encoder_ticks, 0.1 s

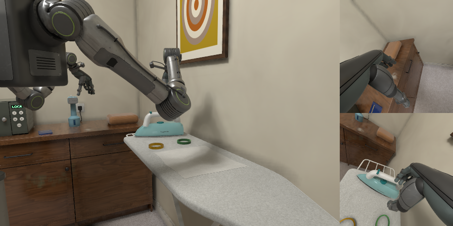R joints 29 37 110 50 -96 1, 642 -347 1099, -1 0 -100, 90 44 -1, 66, tips 18 14 148, 25 98 149, 5 98 149, -15 99 145, -33 101 130. L joints 42 18 103 14 -105 14, 729 265 1125, 0 0 -100, -100 0 0, 114, tips 18 13 147, 25 -124 148, 5 -124 149, -15 -125 145, -33 -123 122. Torso joints 870. Camera -483 -795 1205, 92 35 -15, 35 -93 -1
2381,2473,3302,2611,961,2057,66,18,14,148,25,98,149,5,98,149,-15,99,145,-33,101,130,2522,2248,3215,2212,849,2211,114,18,13,147,25,-124,148,5,-124,149,-15,-125,145,-33,-123,122,870

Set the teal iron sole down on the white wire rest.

2449,2371,3198,2560,951,1932,66,17,14,148,25,97,149,5,98,149,-15,99,145,-33,101,130,2522,2249,3216,2214,849,2212,114,18,13,147,25,-124,148,5,-124,149,-15,-125,145,-33,-123,122,871
